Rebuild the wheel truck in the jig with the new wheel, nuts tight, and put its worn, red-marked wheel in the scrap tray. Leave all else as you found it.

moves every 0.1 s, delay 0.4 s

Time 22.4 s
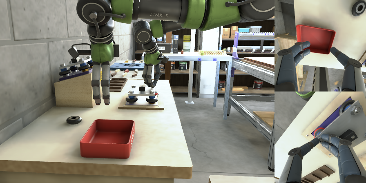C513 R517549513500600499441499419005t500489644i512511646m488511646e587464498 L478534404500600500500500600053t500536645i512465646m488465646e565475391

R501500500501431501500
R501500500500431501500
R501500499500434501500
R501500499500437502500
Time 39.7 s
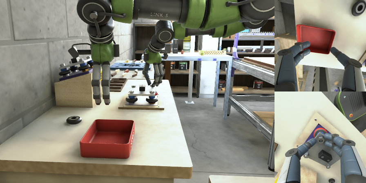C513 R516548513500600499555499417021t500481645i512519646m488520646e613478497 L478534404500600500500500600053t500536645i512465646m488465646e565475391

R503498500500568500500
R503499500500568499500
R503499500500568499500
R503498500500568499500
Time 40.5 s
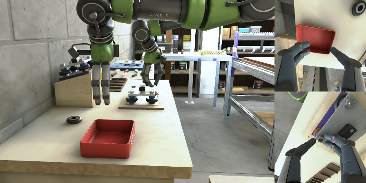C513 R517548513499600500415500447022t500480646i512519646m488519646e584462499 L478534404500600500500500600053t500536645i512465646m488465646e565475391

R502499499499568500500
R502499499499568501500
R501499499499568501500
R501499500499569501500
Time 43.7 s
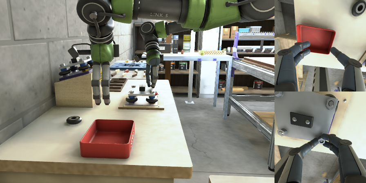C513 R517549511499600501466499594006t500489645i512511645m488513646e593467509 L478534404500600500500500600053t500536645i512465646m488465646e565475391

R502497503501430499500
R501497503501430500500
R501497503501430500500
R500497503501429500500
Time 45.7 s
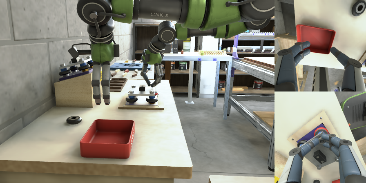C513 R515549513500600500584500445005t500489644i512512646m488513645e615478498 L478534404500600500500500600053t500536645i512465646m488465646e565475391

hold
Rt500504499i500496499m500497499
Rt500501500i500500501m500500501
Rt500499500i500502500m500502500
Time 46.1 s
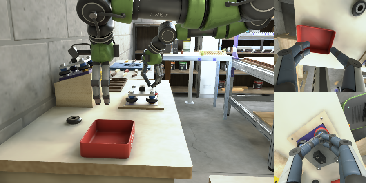C513 R515549513500600500584500446006t500489644i512512646m488513646e616479498 L478534404500600500500500600053t500536645i512465646m488465646e565475391

Rt500498500i500503500m500503500
Rt500496499i500504499m500504499
Rt500491500i500508500m500508500
Ri500508500m500509500
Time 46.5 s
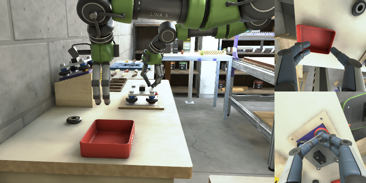C513 R516549513500600500584500446008t500488645i512513646m488513646e616479498 L478534404500600500500500600053t500536645i512465646m488465646e565475391

Rt500494501i500506501m500506501
Ri500502501m500501501
hold
Rt500499500
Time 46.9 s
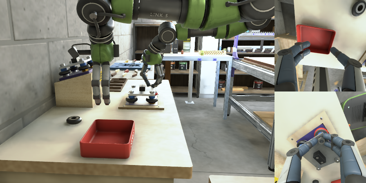C513 R516549513500600500584500446019t500482645i512518646m488519646e616479498 L478534404500600500500500600053t500536645i512465646m488465646e565475391

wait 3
R501495500
R501488500
R501483498500509500500
R501483495500525500500
R501487492500543500500
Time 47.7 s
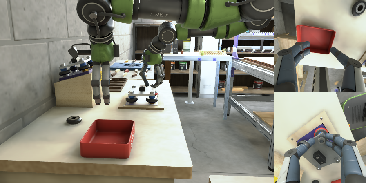C513 R516549513500600500584500446027t500478645i512522647m488521647e616479498 L478534404500600500500500600053t500536645i512465646m488465646e565475391

R500491490500556500500
R500495489500562500500
R499496489500565500500
R500498489500565502500
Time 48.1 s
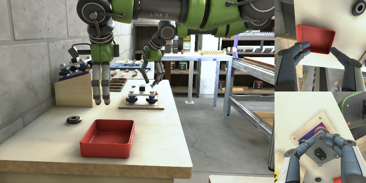C513 R516545512500600500579500438027t500478645i512522647m488521647e616479497 L478534404500600500500500600053t500536645i512465646m488465646e565475391

R501498490500566504500
R502498489498566507500
R502498490497566509500
R503499490494566511500
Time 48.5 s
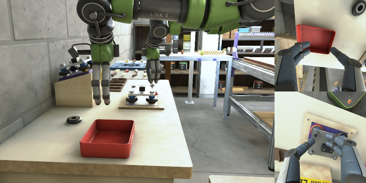C513 R515543508500600499522499403027t500478645i512522647m488521647e605475495 L478534404500600500500500600053t500536645i512465646m488465646e565475391

R503499490492565511500
R502499490490565511500
R502499490488565510500
R501500490487565506500
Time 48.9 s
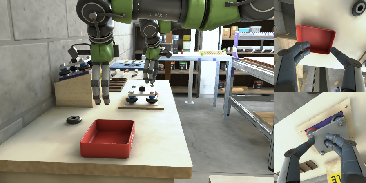C513 R515543504492600500448496415027t500478645i512522647m488521647e595469494 L478534404500600500500500600053t500536645i512465646m488465646e565475391

R501500490486565499500
R500499490487565493500
R500499490488565490500
R500499489490565489500
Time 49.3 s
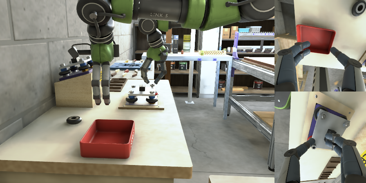C513 R515543501479598501405480475027t500478645i512522647m488521647e596469496 L478534404500600500500500600053t500536645i512465646m488465646e565475391

R500499489491565489500
R501499489493565490500
R501500489495565492500
R502500489497566494500
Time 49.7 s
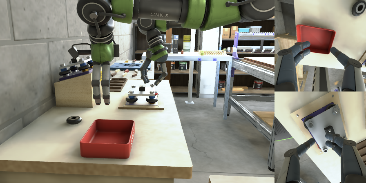C513 R515543497484599502415485550027t500478645i512522647m488521647e594468499 L478534404500600500500500600053t500536645i512465646m488465646e565475391

R502500489498566497500
R502500489499565499500
R501501489500565501500
R501502489500563501500
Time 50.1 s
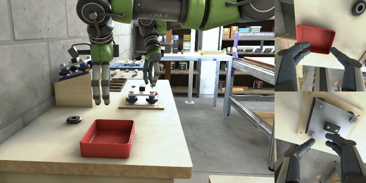C513 R514543493497600501472498596027t500478645i512522647m488521647e596470501 L478534404500600500500500600053t500536645i512465646m488465646e565475391

R501504488500561501500
R500507490499549502500
R500513493499530502500
R501514497
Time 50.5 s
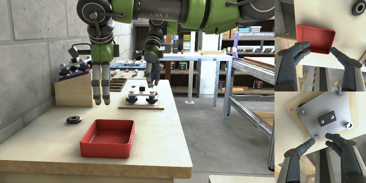C513 R514543490501600501547499588027t500478645i512522647m488521647e608476499 L478534404500600500500500600053t500536645i512465646m488465646e565475391

hold
hold
hold
hold
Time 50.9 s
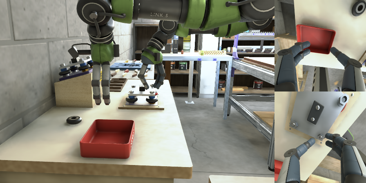C513 R514546486500600500588500547027t500478645i512522647m488521647e616479496 L478534404500600500500500600053t500536645i512465646m488465646e565475391

hold
hold
hold
R501501501t500508500i500491500m500491500
R500502501500499500500t500503499i500497499m500497499
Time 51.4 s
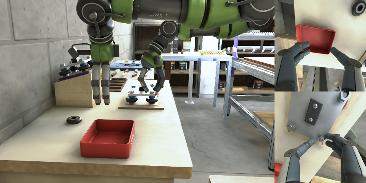C513 R514548486500600500590500544027t500478645i512522647m488521647e616479495 L478534404500600500500500600053t500536645i512465646m488465646e565475391

R500502501500498500500t500512496i500489497m500490497
Rt500504501i500494500m500494500
Ri500497501m500497501
R502500500500499500500t500500502i500498501m500498501
R502501500t500505498i500496498m500495498
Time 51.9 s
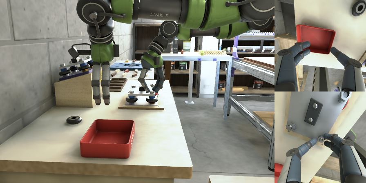C513 R514549486500600500590500545017t500482645i512517646m488516646e616479496 L478534404500600500500500600053t500536645i512465646m488465646e565475391

R501503500t500517492i500486495m500486495
R501503500500499500500t500522488i500483492m500482492
R501504500500498500500t500517492i500486495m500486495
R502504500500494500500t500509496i500490496m500490496
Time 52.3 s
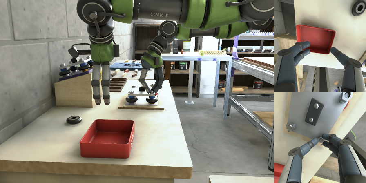C513 R514549486500600500589500546009t500486646i512512647m488513647e615478496 L478534404500600500500500600053t500536645i512465646m488465646e565475391

R502505500500489500500t500507497m500490496
R502505500500483500500i500490496m500489496
R502505500500478499500t500508496i500489495m500488495
R502505500500472499500t500509496i500488495
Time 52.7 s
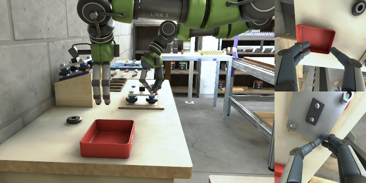C513 R514549486500600500588500547000t500494641i512510646m488510646e615478496 L479534404500600500500500600053t500536645i512465646m488465646e565475391

R503505500500465499500
R503505500500453500500t500511495i500487494m500487494
R503504500500442499500
R504504500500434499500t500512495i500486494m500486494
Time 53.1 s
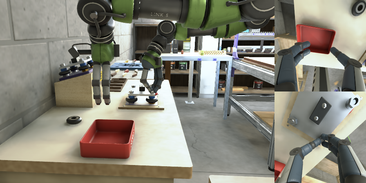C513 R514549486500600500577500564000t500494641i512509646m488510646e613478496 L478534404500600500500500600053t500536645i512465646m488465646e565475391

R504503501500431499500
R504502501499430499500
R504502501499430499500
R503501501500430499500
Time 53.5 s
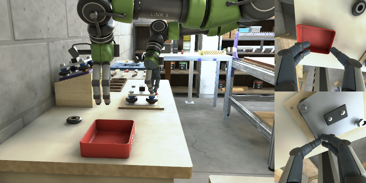C513 R514549486500600501532499595000t500494641i512509646m488510646e606475498 L478534404500600500500500600053t500536645i512465646m488465646e565475391

R503501502500430499500t500511495i500488495
R503501502500430499500t500510495m500488495
R503501502500430499500i500489495
R503501502500430499500t500510496i500490495m500489495
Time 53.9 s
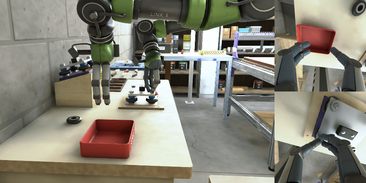C513 R515549486499600501454499589000t500494642i512509646m488510646e591467498 L478534404500600500500500600053t500536645i512465646m488465646e565475391

R503501502500430500500t500510496
R503501502500430500500
R503501502501430500500
R503502502501430500500
